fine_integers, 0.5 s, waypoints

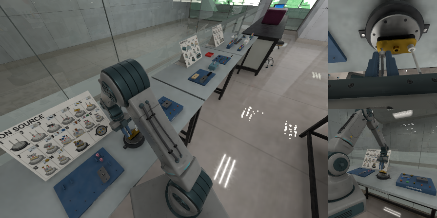R 443 171 89, -33 -17 -93, 50 -87 -1, 12. Base. Camera -1 120 698, 65 -26 -71, -37 -93 0
44350,17147,8926,29025,7779,-5645,1241,0,0,0

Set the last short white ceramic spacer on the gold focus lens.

44335,17209,7795,28939,7712,-5438,827,5,1,0
